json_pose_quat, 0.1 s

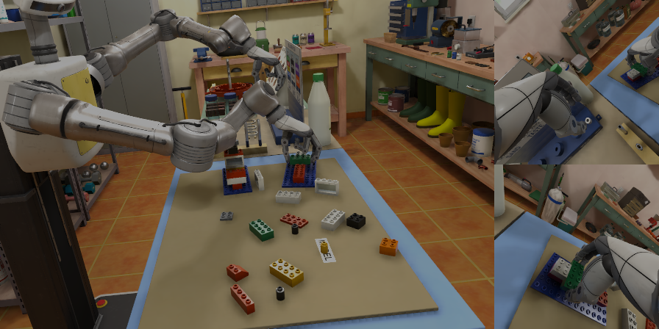R 746 7 51, 0 0 -100, 97 -23 0, 57, tips 12 13 134, 26 87 135, 7 87 135, -11 47 61. L 684 273 228, 0 0 -100, -98 21 0, 44, tips 14 -21 134, 26 -81 135, 7 -81 135, -11 -44 71. Base. Camera 575 -1170 520, 0 93 -37, 99 -4 -9
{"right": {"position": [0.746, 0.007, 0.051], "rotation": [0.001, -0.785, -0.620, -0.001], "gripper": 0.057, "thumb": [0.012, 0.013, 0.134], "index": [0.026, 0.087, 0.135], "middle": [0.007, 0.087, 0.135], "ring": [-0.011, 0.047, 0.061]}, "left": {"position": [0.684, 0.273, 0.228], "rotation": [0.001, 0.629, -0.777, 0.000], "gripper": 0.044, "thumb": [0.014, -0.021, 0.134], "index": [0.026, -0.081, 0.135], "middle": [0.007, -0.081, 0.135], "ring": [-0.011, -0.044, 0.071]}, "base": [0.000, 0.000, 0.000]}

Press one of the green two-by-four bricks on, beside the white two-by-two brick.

{"right": {"position": [0.746, 0.007, 0.050], "gripper": 0.044, "thumb": [0.012, 0.014, 0.134], "index": [0.026, 0.087, 0.136], "middle": [0.007, 0.086, 0.135], "ring": [-0.012, 0.047, 0.061]}, "left": {"thumb": [0.013, -0.020, 0.134]}}
